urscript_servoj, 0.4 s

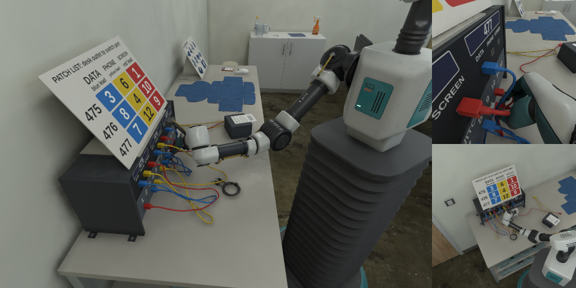R joints 39 4 60 -47 -93 135, 578 -424 88, 49 -38 -79, -63 -78 -2, 1, tips 13 36 124, 16 59 126, 7 45 63, -10 44 55, -22 42 50. Torso joints 376. Base. Camera 810 352 683, -39 -71 -58, -87 49 0
servoj([0.6849, 0.0766, 1.0433, -0.8172, -1.6156, 2.3646])
rq_move(253)
set_thumb([0.013, 0.036, 0.124])
set_index([0.016, 0.059, 0.126])
set_middle([0.007, 0.045, 0.063])
set_ring([-0.010, 0.044, 0.055])
set_little([-0.022, 0.042, 0.050])
set_torso([0.376])
set_base([0.000, 0.000, 0.0000])

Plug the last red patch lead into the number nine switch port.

servoj([0.7530, 0.0785, 0.9176, -0.8156, -1.6056, 2.4291])
rq_move(255)
set_thumb([0.020, 0.069, 0.108])
set_index([0.023, 0.023, 0.106])
set_ring([-0.010, 0.044, 0.056])
set_little([-0.021, 0.041, 0.051])
set_base([0.000, 0.000, 0.0002])
